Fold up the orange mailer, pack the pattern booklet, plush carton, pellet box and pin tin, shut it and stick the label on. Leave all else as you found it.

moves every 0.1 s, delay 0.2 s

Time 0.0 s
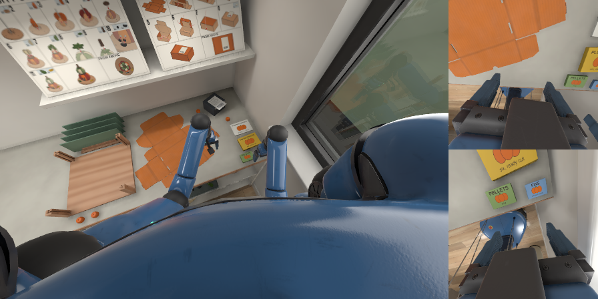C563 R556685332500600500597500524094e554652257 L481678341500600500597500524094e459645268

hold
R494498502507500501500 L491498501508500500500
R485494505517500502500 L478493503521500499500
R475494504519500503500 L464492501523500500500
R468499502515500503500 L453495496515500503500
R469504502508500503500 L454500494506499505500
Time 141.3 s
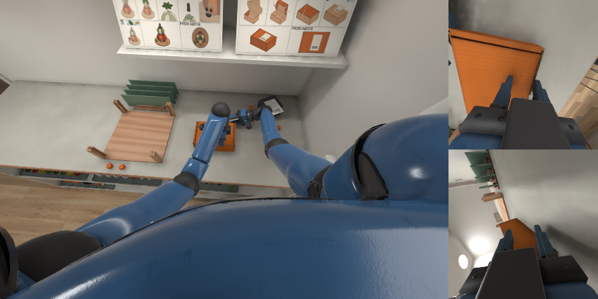C563 R506686393409541502541591498046e556632318 L500678353500600497497497400044e469636283

R506496505 L500489501507500499500
R514491509 L500476503514500499460
R526482508 L496476507513499497460
R535477505500501500482 L492485510508499494460
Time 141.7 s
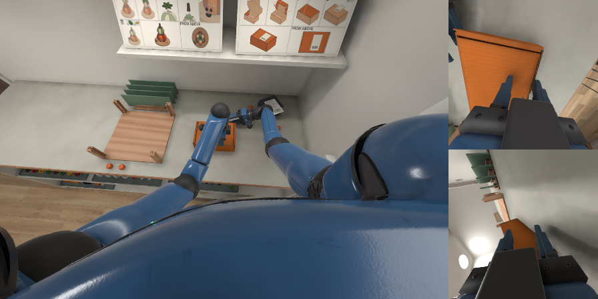C563 R509685395409541503541591498046e558631319 L500673353500600507497507400043e469638279

R535481502499507496500 L488490514506499493500
R531488499497513492500 L486493515505499494462
R536492497496518491500 L484495517505499493500
R549494496496522491500 L481494519506499492500
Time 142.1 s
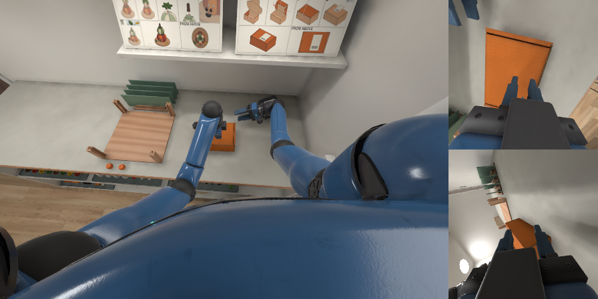C563 R524677396412547511546588492046e562636312 L495668359509598518499518402009e464639278

R558496495497526492500 L480494521507499492500
R561497495498527493500 L480495522507499491500
R562498495500528496500 L480496521507499491500
R563499496502528498500 L481496519506499492500
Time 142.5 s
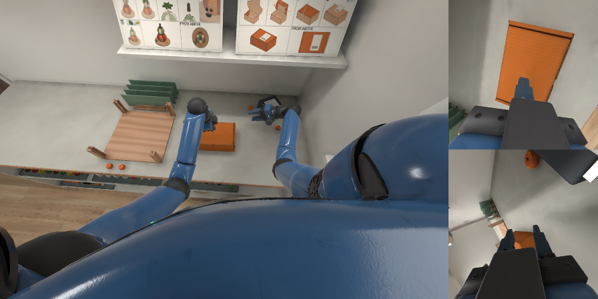C563 R552674395431559543548581467028e565644296 L485665369523593528505528404000e458640279

R561499497504528500500 L483497517505499493500
R559499498505527502500 L486498515505499494500
R551502500506525504500 L489500512505499494500
R539504504508522505500 L491502509504499495500
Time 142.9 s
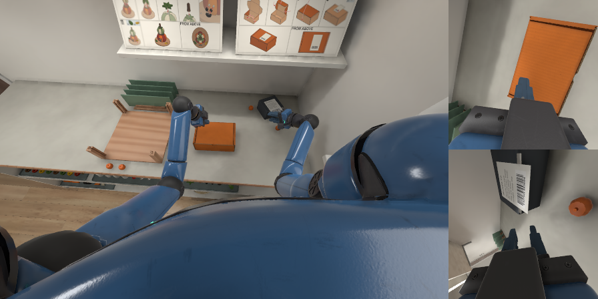C563 R576674393451556567533583455028e566648284 L478664376531588535509534406000e453640280

R524505505506515504500 L494503506503499496500
R510503503503507502500
R502501501
hold
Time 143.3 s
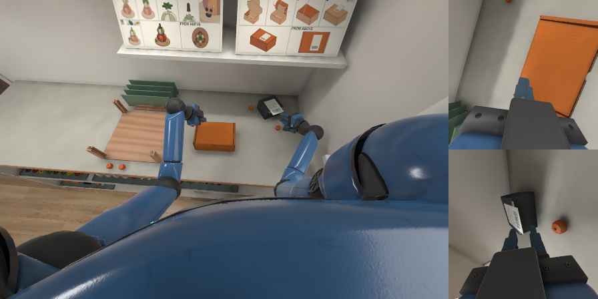C563 R588675395466547581518588456028e565649279 L476665378536585539512538408000e451640279

hold
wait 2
R499499500 L500500499
L501500499500501500500
hold
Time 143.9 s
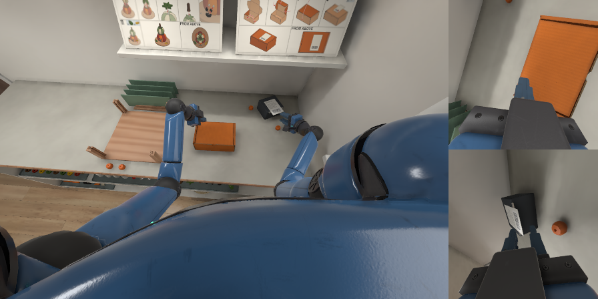C563 R587675395466547581518588457028e565649279 L476665378536585539512538408000e451640279

R500500500
hold
R500500502
R497502512
R494505523
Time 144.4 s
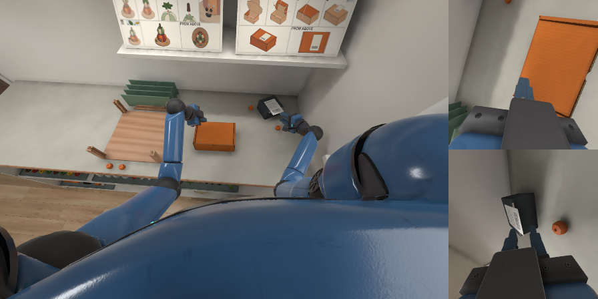C563 R587675395466547581518588457028e565649280 L476665378536585539511538408000e451640279

R491504529
R490500528
R493499517
R497499504
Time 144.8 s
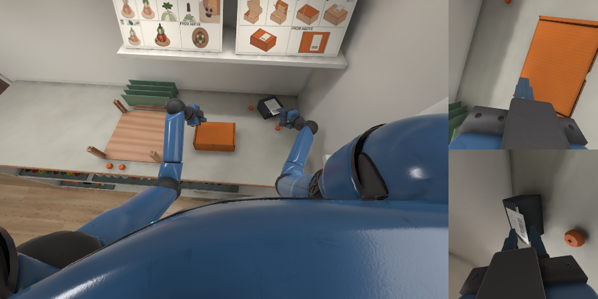C563 R584677407466547581518588457028e567647288 L476665378536585539511538408000e451640279

R499500501500500500472
hold
hold
hold
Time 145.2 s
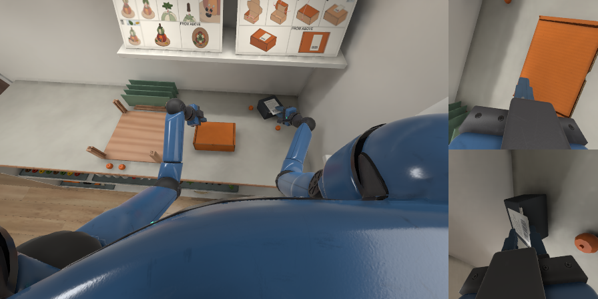C563 R583677408466547581518588456027e568647289 L476665378536585539511538408000e451640279

hold
hold
hold
L500500500
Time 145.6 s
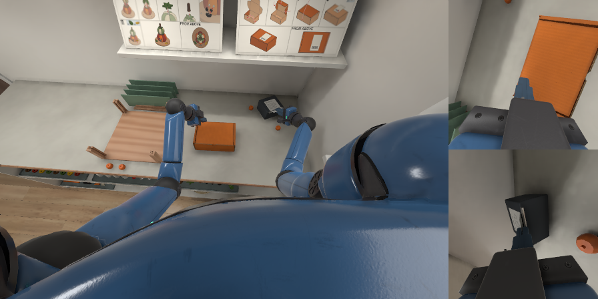C563 R583676408465547581518588457000e568647289 L476665378536585539511538408000e451640279

hold
hold
R501495497
R502488496
R503482493
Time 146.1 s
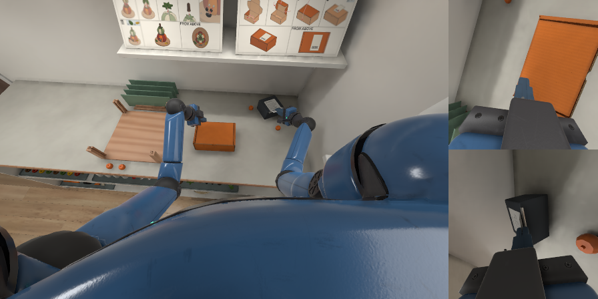C563 R583674407466547581518588457000e567647288 L476665378536585539511538408000e451640279

R501479490500501499500
R488479485501504499500
R473482480501506500500
R461486477501507500500
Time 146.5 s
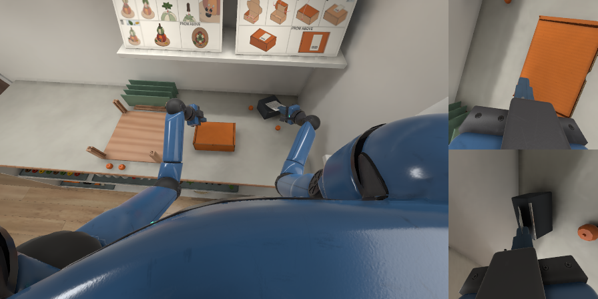C563 R580666402470547583517588456000e565648283 L476665378536585539511538408000e451640279

R454490476501507500500
R451492476501506500500
R451493476502506500500
R451495477502506501500
